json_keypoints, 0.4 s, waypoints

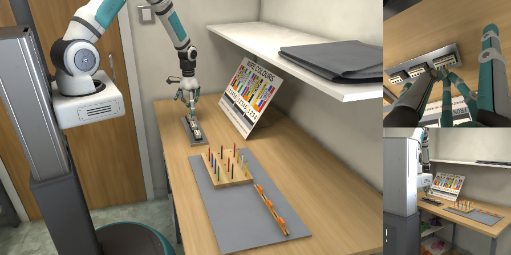R 532 186 102, 0 0 -100, 100 2 0, 1, tips 0 -7 147, 100 -33 140, 6 7 147, -6 7 148, -90 -29 145. Base. Camera 23 -912 630, 37 80 -48, 90 -44 -4
{"arm": {"points": [532.7, 185.4, 222.3, 521.9, 185.8, 102.3, 543.0, 186.1, 102.3], "thumb": [0.0, -7.5, 146.7], "index": [100.0, -32.7, 139.9], "middle": [5.9, 6.7, 146.8], "ring": [-5.9, 7.3, 147.6], "little": [-90.2, -28.9, 144.9]}, "base": [0.0, 0.0, 0.000]}

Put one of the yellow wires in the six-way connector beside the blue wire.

{"arm": {"points": [532.8, 186.1, 225.3, 520.6, 186.5, 105.4, 544.5, 186.9, 105.3], "thumb": [0.0, -8.5, 146.8], "index": [99.9, -32.5, 140.3], "middle": [6.5, 7.8, 147.0], "ring": [-6.1, 8.5, 147.8], "little": [-90.5, -28.9, 144.7]}}
